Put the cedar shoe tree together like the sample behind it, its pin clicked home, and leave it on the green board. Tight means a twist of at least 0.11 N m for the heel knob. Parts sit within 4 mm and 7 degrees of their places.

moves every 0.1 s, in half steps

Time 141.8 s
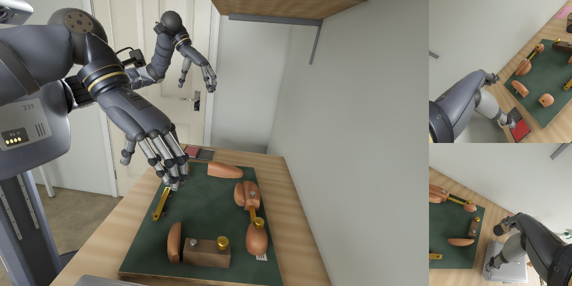C525 R477549325500600500593500464096t515488623i521606624m504606625r487607622l472604602e404533278 L486532434500600500407500536096t515512623i521394624m504394625r487393622l472396602e434531501

hold
B501500505
B505500519
R501500501 L500500503 B509500538
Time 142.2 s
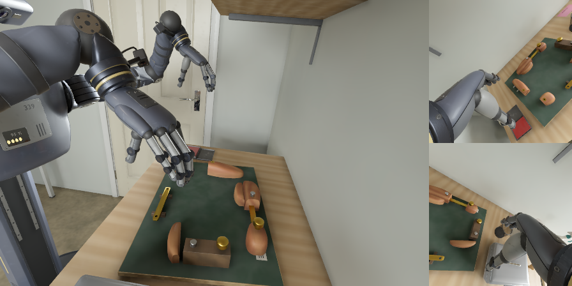C525 R480549329500600500595500468096t515488623i521606624m504606625r487607622l472604602e407533279 L485531438500600500405500532096t515512623i521394624m504394625r487393622l472396602e433531502

B513501552
R504502507 B515501560
B515501560
B513501554
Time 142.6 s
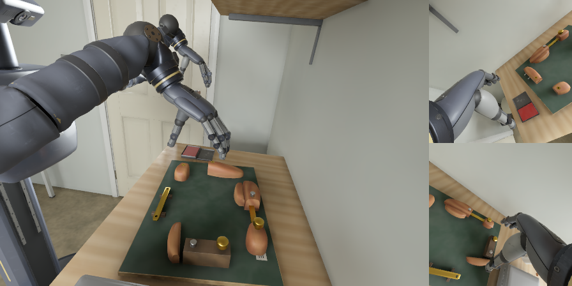C525 R496550353500600500599500485096t515488623i521606624m504606625r487607622l472604602e432533290 L482532462500600500401500514096t515512623i521394624m504394625r487393622l472396602e418531514

B510500542
B507500526
hold
R500500494 L500500494
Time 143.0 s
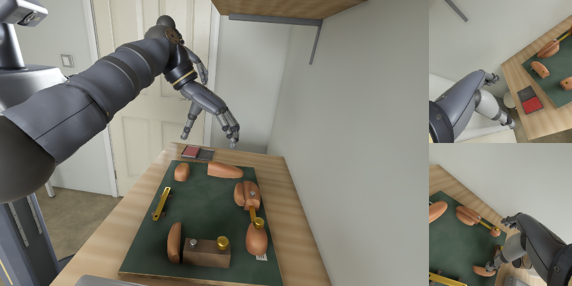C525 R501550363500600500600500492096t515488623i521606624m504606625r487607622l472604602e444533297 L479532470500600500400500508096t515512623i521394624m504394625r487393622l472396602e409531519

R497498494
R497498497
hold
hold
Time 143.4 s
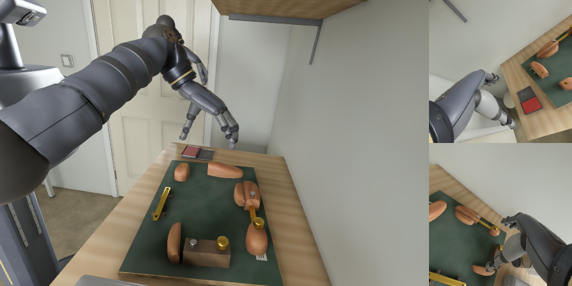C525 R500549362500600500600500492096t515488623i521606624m504606625r487607622l472604602e443533296 L479532469500600500400500508096t515512623i521394624m504394625r487393622l472396602e410531519

hold
Lr500504501
Li501500500m501500500r500524499l501512505
Li502500500m502500500r501558481l504543504
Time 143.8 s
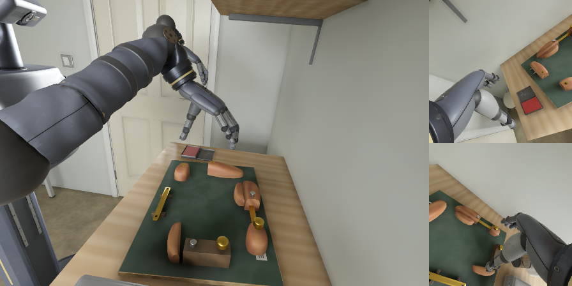C525 R500549361500600500600500492096t515488623i521606624m504606625r487607622l472604602e443533296 L479532469500600500400500508096t515512623i522395624m505394625r487409622l473403606e410531519

Li502500500r502560455l507563481
Lr503539450l506550456
Ll503523457
Ll500502475
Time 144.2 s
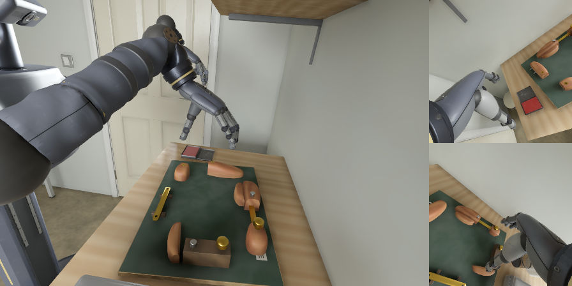C525 R500549362500600500600500492096t515488623i521606624m504606625r487607622l472604602e443533296 L479532469500600500400500508096t515512623i523394624m506394625r490461571l479462565e410531519

Lr500500496l500500494
Lr500499496l500499496
Rr500497501
Ri501500500m501500500r500476499l501488505 Ll501500498
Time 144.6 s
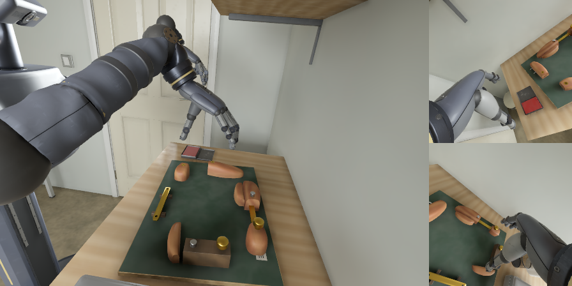C525 R500549362500600500600500492096t515488623i521606624m504606625r487605622l472604602e443533296 L479532469500600500400500508096t515512623i523394624m506394625r490460567l478461560e410531519

Ri502500500m502500500r501442481l505457504 Ll501500500
Rr502440455l507437481
Ri502500500r502462451l505450456
Rr501489467l503477458
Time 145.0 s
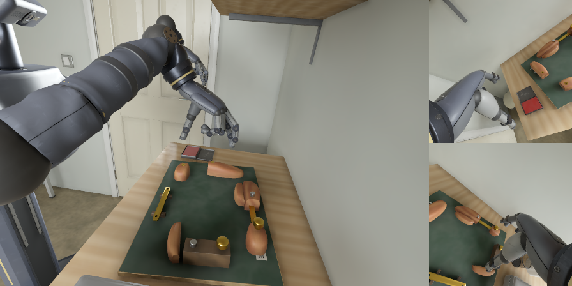C525 R500549362500600500600500492096t515488623i523605624m506606625r489540576l478538575e443533296 L479532469500600500400500508096t515512623i523394624m506394625r490460567l479461560e410531519

Rr501499488
Rl500501491
R497502497t500505501i500491501m500494500r500500495l500501495
R491512492500498500500t500512501i500485501m500488500
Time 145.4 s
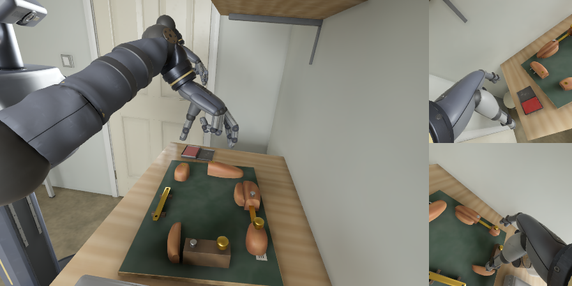C525 R500550361500600500600500492095t515491624i524600625m506603625r490540568l478539560e443533296 L479532469500600500400500508096t515512623i523394624m506394625r490460567l479461560e410531519

R483530480500494500500i500486500m500488500r500500497
R473552465500492500500t500513500i500495500m500488500
R464572454500490500500t500506500i500496500m500495500
R461584451500488500500t500506500m500495500
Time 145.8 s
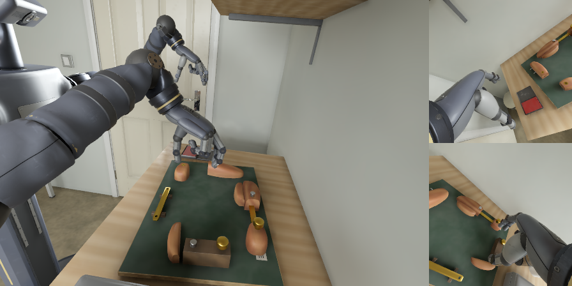C525 R493563353500600500600500499070t515504624i524589625m506590625r490540566l478539560e438540286 L479532469500600500400500508096t515512623i523394624m506394625r490460567l479461560e410531519

R463590452500486500500t500506500i500496500
R466596458500488500500t500502500i500499500m501499500
R469598463500490500500m501499500
R476598471500492500500m500499500
